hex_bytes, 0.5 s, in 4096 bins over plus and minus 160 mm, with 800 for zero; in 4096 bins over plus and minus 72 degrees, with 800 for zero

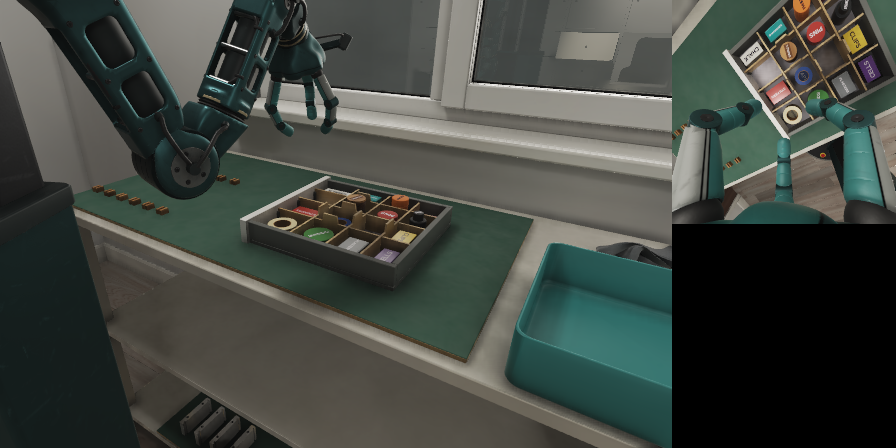R -49 167 774, 14 96 23, -11 25 -96, 60, tips 0 -38 153, 33 19 153, -33 19 153. Base. Camera 407, 0 43 90, 100 -1 0

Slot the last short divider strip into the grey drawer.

8028007B08078127FB98E800800800800800800800800800800800800
